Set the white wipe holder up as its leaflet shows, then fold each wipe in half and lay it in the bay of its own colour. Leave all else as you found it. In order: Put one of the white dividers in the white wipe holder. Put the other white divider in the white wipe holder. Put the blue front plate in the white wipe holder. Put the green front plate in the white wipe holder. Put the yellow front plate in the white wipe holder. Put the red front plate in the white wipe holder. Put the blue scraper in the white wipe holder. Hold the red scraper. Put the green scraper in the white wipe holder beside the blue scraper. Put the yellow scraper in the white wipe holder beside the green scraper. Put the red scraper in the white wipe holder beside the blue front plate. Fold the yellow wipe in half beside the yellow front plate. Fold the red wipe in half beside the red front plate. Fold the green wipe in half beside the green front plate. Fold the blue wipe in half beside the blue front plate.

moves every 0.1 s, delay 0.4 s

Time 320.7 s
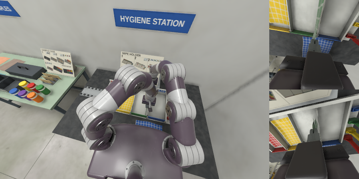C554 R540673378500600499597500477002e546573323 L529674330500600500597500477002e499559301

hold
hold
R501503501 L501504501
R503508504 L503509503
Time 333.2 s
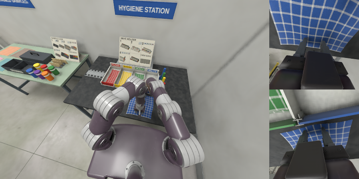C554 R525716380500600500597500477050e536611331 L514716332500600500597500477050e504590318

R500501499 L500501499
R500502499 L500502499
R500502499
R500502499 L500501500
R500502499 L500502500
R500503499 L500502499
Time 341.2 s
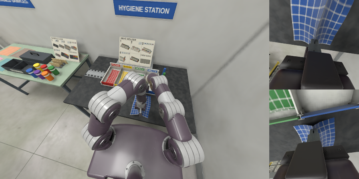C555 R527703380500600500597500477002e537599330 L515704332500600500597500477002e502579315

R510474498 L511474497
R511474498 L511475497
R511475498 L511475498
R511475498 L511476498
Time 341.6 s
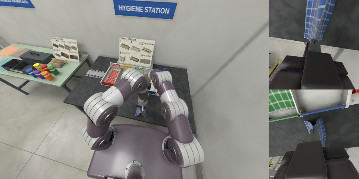C554 R530692380500600500597500477002e540589328 L519693332500600501597500477002e501571310

R510477498 L510478498
R510481497 L510481497
R507486498 L508485498
R505490499 L505490499
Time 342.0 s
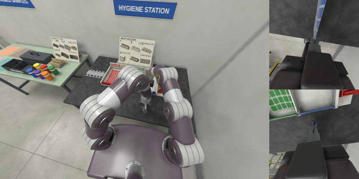C554 R535682379500600500597500477002e543580326 L523682331500600501597500477002e500564306

R502494499 L502495499
hold
hold
hold
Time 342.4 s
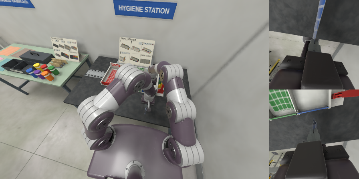C554 R539674379500600500597500477002e545575324 L527675331500600500597500477002e499559302

hold
hold
hold
hold
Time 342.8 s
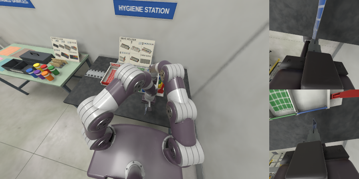C554 R540673379500600499597500477002e546574323 L528673331500600500597500477002e499559302

hold
hold
hold
hold
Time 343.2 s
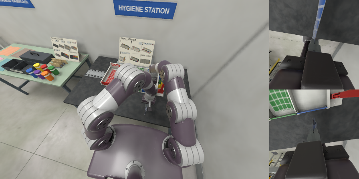C554 R540673379500600500597500477002e546574323 L528673331500600500597500477002e499559302

hold
hold
hold
B504499500
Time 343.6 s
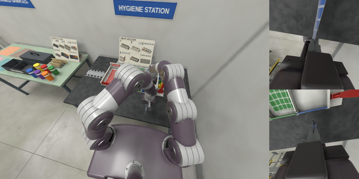C554 R540673379500600500597500477002e546574323 L528673331500600500597500477002e499559302

B512496500
B523493500
L501500502499500501500 B534490500
B543488500
B551486500
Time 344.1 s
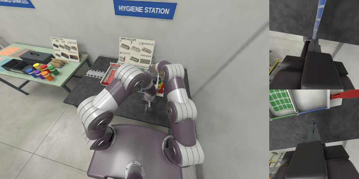C554 R540672379500600500597500477002e546574324 L528673331500600500597500477002e499559303

B556484500
B560483500
B562482500
B562482500
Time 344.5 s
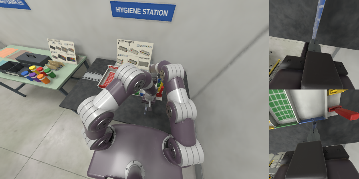C554 R540673379500600500597500477002e545574322 L528673331500600500597500477002e498559301

B559483500
B555485500
B549486500
B541488500
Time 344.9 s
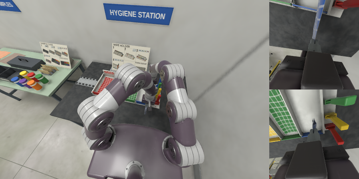C554 R540673379500600500597500477002e546574324 L528673331500600500597500477002e499559303

B532491500
B522494500
B511497500
hold
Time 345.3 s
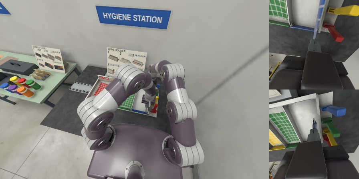C555 R539673378500600499597500477002e545574322 L528673330499600499597500477002e499559301

hold
hold
hold
hold
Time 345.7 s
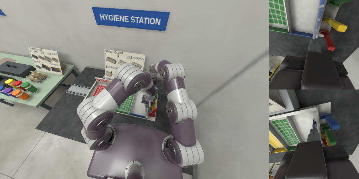C555 R539673377500600499597500477002e545573321 L528673329499600499597500477002e498558300

hold
hold
hold
hold
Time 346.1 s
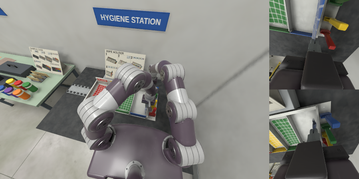C554 R540673379500600500597500477002e546574324 L528673331500600500597500477002e499559302

hold
hold
hold
hold
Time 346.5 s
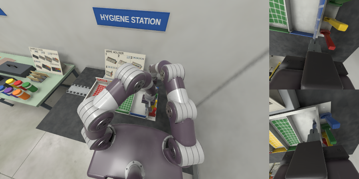C554 R540673379500600500597500477002e546574323 L528673331500600500597500477002e499559302

hold
R500504500 L500504500
R501510502 L500510502
R501517503 L501517504
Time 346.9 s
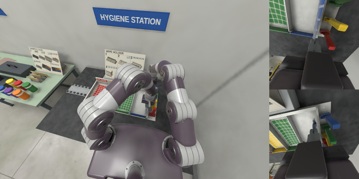C555 R540673379500600499597500477002e546574323 L528673331500600500597500477002e499559302

R501521504501501500500 L501521504501500499500
R501521502 L500522503
R500518501 L499519501
R497516500 L497516499
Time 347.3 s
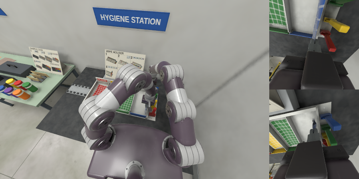C554 R540676380500600499597500477002e546576324 L528676332499600499597500477002e500560303

R494514500 L495514500
R492511501 L493511501
R490509501 L491510501
R490508501 L489509501
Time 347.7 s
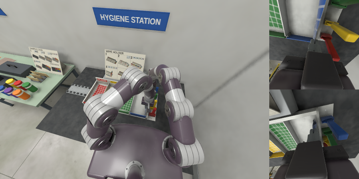C555 R540684380500600500597500476002e546582327 L528685333500600500597500477002e503567307

R490508501 L489508502
R490509501 L490508502
R490509502 L490509501
R490509501 L490509501
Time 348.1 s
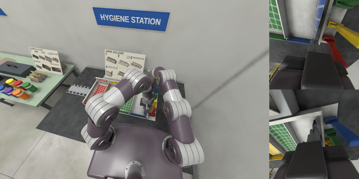C555 R537689381500600500597500476002e544587328 L525690333500600500597500477002e504570309

R490508501 L490509501
R490508501 L491509502
R490509502 L490509502
R491509502 L490509502
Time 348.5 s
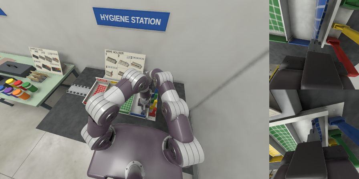C554 R533694382500600500597499476002e541591329 L521694334500600500597500477002e502573312

R491509501 L490509501
R491509501 L491509501
R491510501 L491509501
R491509501 L491509501
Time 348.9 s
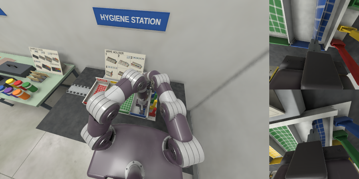C554 R529698383501600500597499476002e539596330 L517699335500600500597500477002e501575314

R491509501 L491509502
R491510501 L491510502
R491510501 L491510501
R491509501 L491509501
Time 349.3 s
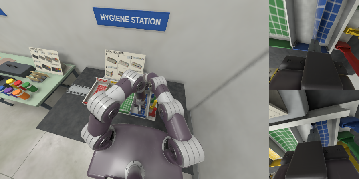C554 R525702384500600500597499476002e537602330 L513703336500600500597500477002e500579317

R492509501 L492509501
R493509501 L493509501
R493508501 L493508501
R493508501 L493508501
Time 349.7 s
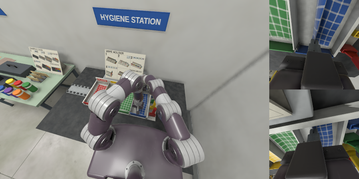C555 R522706385500600500597499476002e535608330 L510707337500600500597500477002e499582319

R493508500 L493508501
R495506500 L495506501
R496503500 L496504500
hold
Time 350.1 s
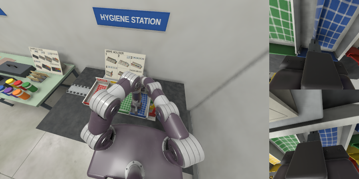C555 R518710386500600500597499476002e533614330 L506711338500600500597500477002e497586322

R500502498
hold
hold
R501499499500500500512 L500499499500500500512
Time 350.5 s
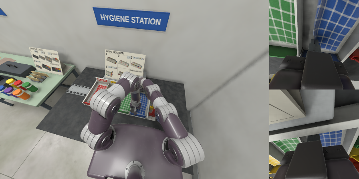C554 R516713387500600500597500477002e532619329 L504714339500600500597500477002e496588323

hold
hold
R500499499
hold
hold
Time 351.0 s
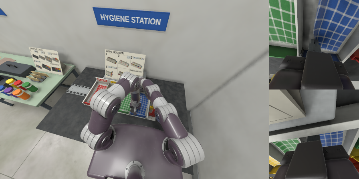C554 R516713386500600500597500477008e532620329 L504714339500600500597500477005e496588323

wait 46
R499498499 L499499499
R498498499
L498499499
R499499499 L498499500
R498498499 L498498500
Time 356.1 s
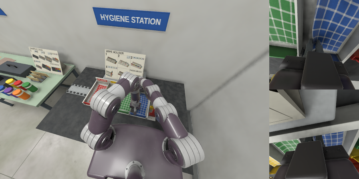C555 R516713386500600500597500477014e532620329 L504714338500600500597500477014e496588323

R497498499 L497498500
R497497500 L497497500
R497496500 L497497500
R497495499 L497496500
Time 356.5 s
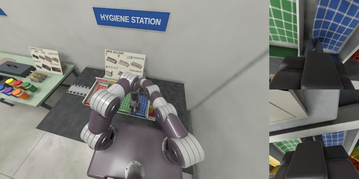C555 R515713387500600500597500476014e532621329 L503714339500600500597500477014e496588324

R498494499 L498494500
R499492499 L499491500
R500490498 L500490499
R500489498 L499490499
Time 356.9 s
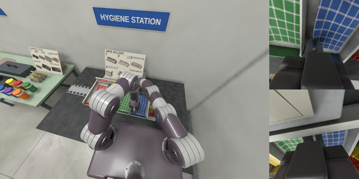C555 R514712387500600500597500477014e531622328 L502713339500600500597500477014e495587324

R500487499 L500487499
R500484499500500500504 L500483499500500500505
R501480498 L501479499
R501475498500500500511 L501476499500500500511
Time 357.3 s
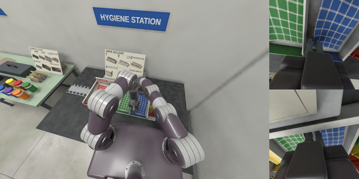C555 R513710387500600500597500477014e531619329 L501710339500600500597500477014e494584323

R504470498 L504470497
R507465497500500500514 L507465497500500501513
R509462496 L509463496
R510463495500500500506 L509463496499500500506
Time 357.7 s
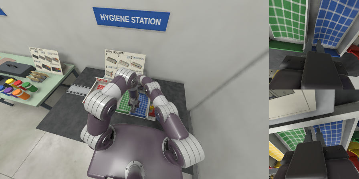C555 R513703387500600500597500477018e530612329 L501703339501600501597500477019e492578321

R508469496 L507469497
R506477498 L505478498
R503488499 L503488499
hold
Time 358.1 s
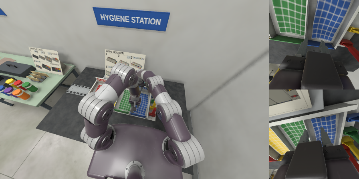C555 R515692387500600501597500477044e532597328 L503692339500600501597500477044e491567315

hold
hold
R500499498
B495503500
